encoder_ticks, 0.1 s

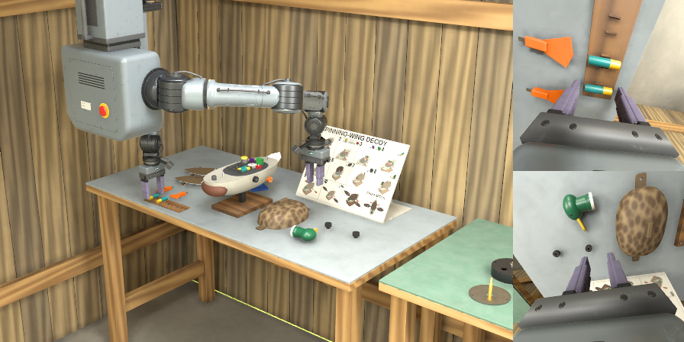R joints 87 50 -104 76 -74 2 117, 537 -400 982, 0 0 -100, 1 100 0, 33. L joints 77 45 -125 109 -49 -22 -120, 339 250 829, 0 0 -100, -100 -3 0, 65. Torso joints 767. Base. Camera -1512 -1988 1941, 70 63 -34, 67 -74 -1
3033,2621,868,2915,1209,2068,3375,33,2921,2561,624,3286,1486,1793,685,65,767,0,0,2048

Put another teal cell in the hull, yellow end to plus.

3032,2621,868,2915,1209,2068,3375,33,2921,2562,624,3286,1486,1793,684,25,767,0,0,2048
